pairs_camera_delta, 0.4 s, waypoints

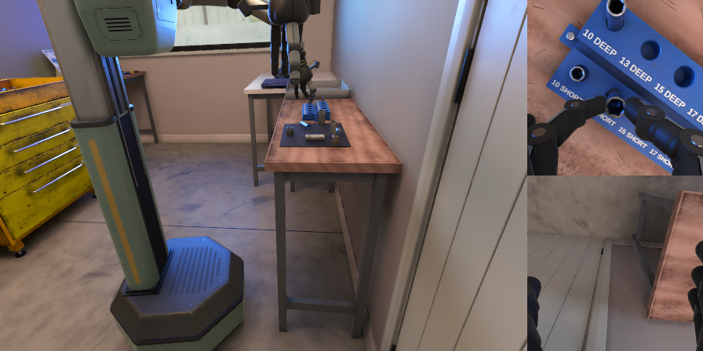R 52 -213 571, 4 90 44, -5 -44 90, 126, tips 0 -75 145, 23 74 147, 0 74 147, -23 74 147. L 215 -368 1303, 36 76 54, 42 39 -82, 12, tips 0 16 144, 23 -87 142, 0 -13 146, -23 -79 144. Base. Camera 1128, -5 -90 -44

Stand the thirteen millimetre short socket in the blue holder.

R: position x=-1 y=+1 z=-1 | L: position x=+0 y=+3 z=+4 rotation rx=+0.1 ry=-0.2 rz=-0.6 grip=-12 thumb thumb_x=+0 thumb_y=-20 thumb_z=-10 index index_x=+0 index_y=+0 index_z=+0 middle middle_x=+0 middle_y=+31 middle_z=-18 ring ring_x=+0 ring_y=+0 ring_z=+0 | base forward=+0 left=+0 turn_left=+0.0
